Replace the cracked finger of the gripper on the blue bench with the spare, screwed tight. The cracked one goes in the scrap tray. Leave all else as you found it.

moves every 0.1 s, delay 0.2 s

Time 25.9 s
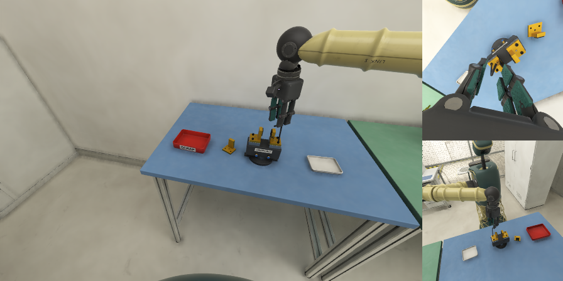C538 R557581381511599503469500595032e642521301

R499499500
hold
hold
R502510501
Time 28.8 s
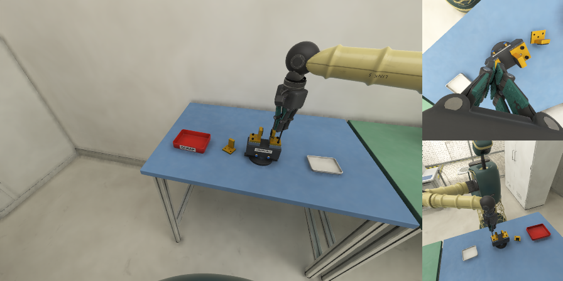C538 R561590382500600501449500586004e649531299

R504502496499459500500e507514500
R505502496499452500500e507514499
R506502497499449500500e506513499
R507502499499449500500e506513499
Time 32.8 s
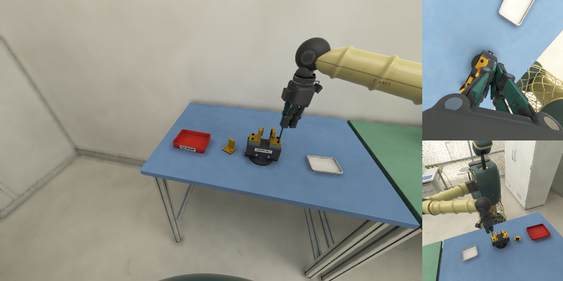C538 R568588383500600500482500402004e654544300

R495499494500551500500
R494500495500551500500
R494499497500551500500e497492500
R493499498500550501500
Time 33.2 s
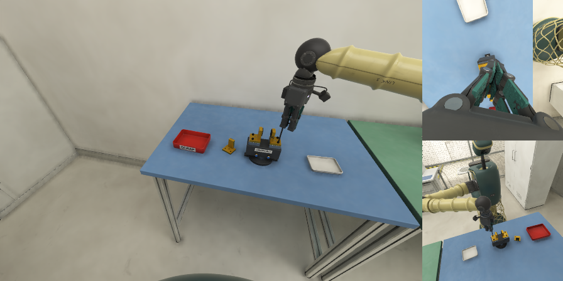C538 R566588380500600500419500441004e653539298

R493500499500551501500
R493499500500551500500
R493499502500551500500e494490502
R494499503500552500500e494490502
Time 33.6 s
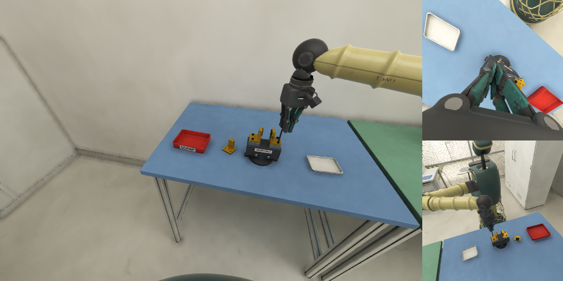C538 R563588380500600500401500514004e651535298

R495500504500552500500e493488502
R495499505500552500500e492487502
R495500505500553500500e492487501
R497500506501554500500e493487500
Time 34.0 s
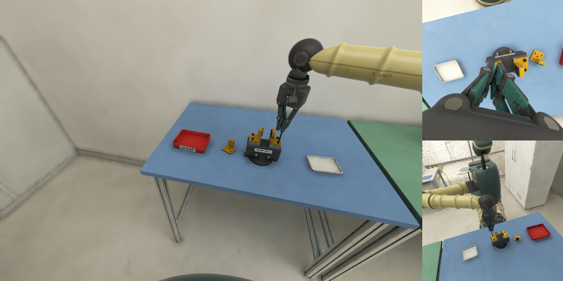C538 R561588381500600500439500579004e648530299

R499499506501553500500e493487500
R500499506500550500500e493487500
R500500504500534500500
R500502502500514500500
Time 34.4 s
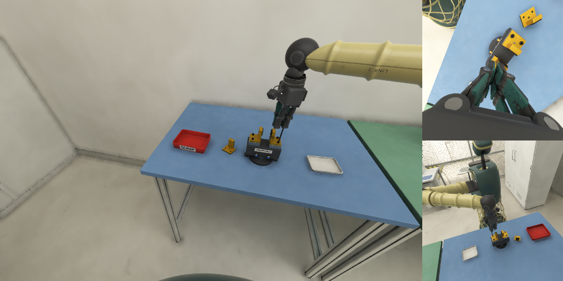C538 R560588384500600500514500599004e645524299

R499504500500500500500
R499505499500494500500
R499503499500495500500
hold
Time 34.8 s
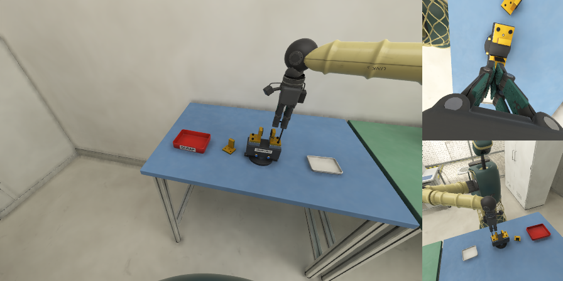C538 R560589385500600500532500595004e645524300

hold
R499501497500478500500
R499501494500455500500
R500501493500447500500e508516501
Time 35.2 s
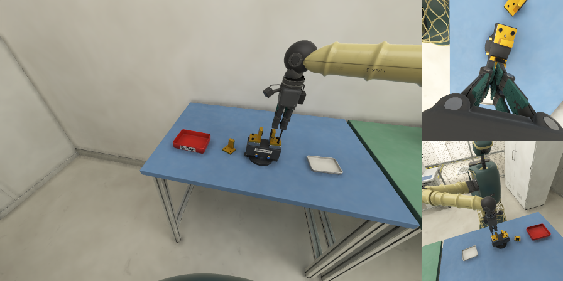C538 R560590384500600500525500597004e646525299

R502501493499447500500e509517500
R503501494499447500500e508515499
R504501494500448500500e507514499
R505501495500449500500e508514498
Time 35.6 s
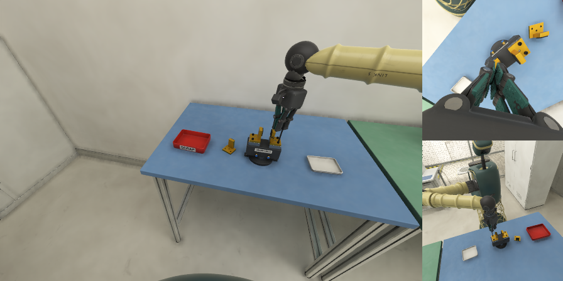C538 R561589382500600500450500587004e649531299

R506501497499448500500e507513499
R506501498499449499500e505512500
R506501499499449499500e505512500
R506501500500448500500e505512500
